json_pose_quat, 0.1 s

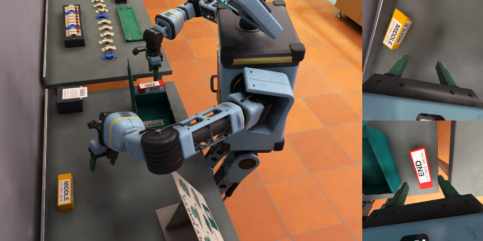R 369 -317 912, -1 1 -100, 38 -92 -1, 75. L 493 279 932, 23 13 -97, -74 -63 -26, 72. Base. Camera 235 967 1876, -1 -71 -71, -100 -4 6
{"right": {"position": [0.369, -0.317, 0.912], "rotation": [0.004, -0.981, -0.195, 0.003], "gripper": 0.075}, "left": {"position": [0.493, 0.279, 0.932], "rotation": [0.106, -0.899, 0.418, -0.078], "gripper": 0.072}, "base": [0.000, 0.000, 0.000]}

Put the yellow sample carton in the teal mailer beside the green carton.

{"left": {"position": [0.541, 0.302, 0.915], "rotation": [0.121, -0.858, 0.491, -0.089]}}
